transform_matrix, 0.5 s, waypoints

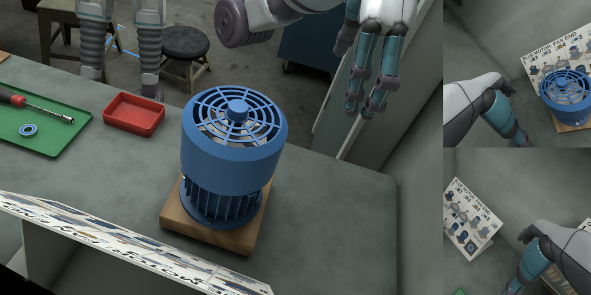R 682 -71 364, 0 0 -100, 100 0 0, 119, tips 21 -14 152, 30 130 154, 6 130 155. L 647 522 321, 0 0 -100, -100 0 0, 119, tips 21 13 152, 30 -130 154, 6 -130 154. Base. Camera 1101 321 621, -68 5 -73, -5 99 12
right matrix: 0.000 1.000 0.000 0.682 1.000 0.000 0.001 -0.071 0.001 0.000 -1.000 0.364; gripper: 0.119; thumb: 0.021 -0.014 0.152; index: 0.030 0.130 0.154; middle: 0.006 0.130 0.155
left matrix: 0.000 -1.000 0.001 0.647 -1.000 0.000 0.001 0.522 -0.001 -0.001 -1.000 0.321; gripper: 0.119; thumb: 0.021 0.013 0.152; index: 0.030 -0.130 0.154; middle: 0.006 -0.130 0.154
base: 0.000 0.000 0.000

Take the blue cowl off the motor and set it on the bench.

right matrix: 0.000 1.000 0.000 0.682 1.000 0.000 0.000 -0.070 0.000 0.000 -1.000 0.364
left matrix: 0.000 -1.000 0.001 0.648 -1.000 0.000 0.000 0.523 0.000 -0.001 -1.000 0.320
base: 0.005 -0.028 0.019
